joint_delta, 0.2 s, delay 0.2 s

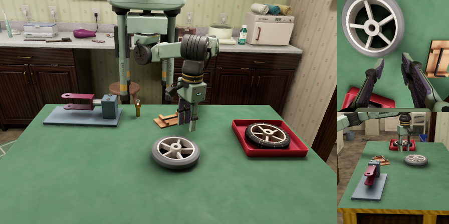R joints -49 105 83 72 78 101 42, 815 120 80, 0 1 -100, -92 -39 0, 38. Torso joints 592. Base. Camera 1481 -32 486, -87 11 -48, 10 99 4

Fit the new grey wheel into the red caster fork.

R558490511511505485493500 B500500500
